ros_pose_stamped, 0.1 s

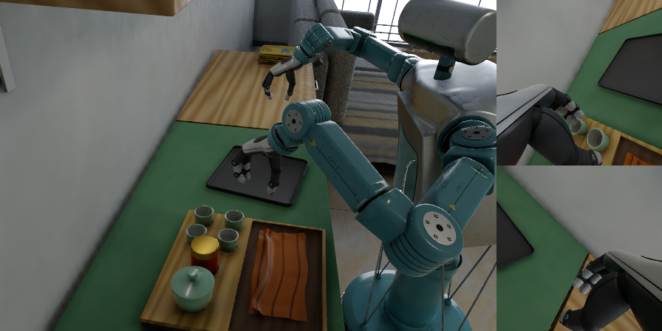R 530 -280 151, 0 0 -100, 100 0 0, 39, tips 15 20 125, 21 74 125, 4 74 125. L 560 257 157, 0 0 -100, -84 55 0, 55, tips 15 -12 124, 21 -82 125, 4 -82 126. Base. Camera 539 1007 659, 5 -85 -52, -99 -10 6
right_pose: {position: {x: 0.5302, y: -0.2803, z: 0.1510}, orientation: {x: 0.708, y: 0.706, z: 0.000, w: 0.002}}
right_gripper: {position: 0.0392}
right_thumb: {thumb_x: 0.0151, thumb_y: 0.0198, thumb_z: 0.1245}
right_index: {index_x: 0.0211, index_y: 0.0739, index_z: 0.1252}
right_middle: {middle_x: 0.0041, middle_y: 0.0742, middle_z: 0.1253}
left_pose: {position: {x: 0.5602, y: 0.2574, z: 0.1573}, orientation: {x: -0.475, y: 0.880, z: -0.001, w: 0.001}}
left_gripper: {position: 0.0551}
left_thumb: {thumb_x: 0.0148, thumb_y: -0.0116, thumb_z: 0.1244}
left_index: {index_x: 0.0213, index_y: -0.0816, index_z: 0.1254}
left_middle: {middle_x: 0.0039, middle_y: -0.0819, middle_z: 0.1255}
base: {forward: 0.0000, left: 0.0000, turn_left: 0.000}

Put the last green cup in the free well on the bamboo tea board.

right_pose: {position: {x: 0.5307, y: -0.2801, z: 0.1509}, orientation: {x: 0.709, y: 0.706, z: 0.000, w: 0.002}}
right_gripper: {position: 0.0390}
right_thumb: {thumb_x: 0.0152, thumb_y: 0.0196, thumb_z: 0.1246}
right_index: {index_x: 0.0211, index_y: 0.0731, index_z: 0.1251}
right_middle: {middle_x: 0.0041, middle_y: 0.0743, middle_z: 0.1252}
left_pose: {position: {x: 0.5316, y: 0.2591, z: 0.1603}, orientation: {x: -0.543, y: 0.840, z: -0.001, w: 0.001}}
left_gripper: {position: 0.0554}
left_thumb: {thumb_x: 0.0149, thumb_y: -0.0115, thumb_z: 0.1244}
left_index: {index_x: 0.0213, index_y: -0.0818, index_z: 0.1254}
base: {forward: -0.0001, left: 0.0001, turn_left: 0.000}
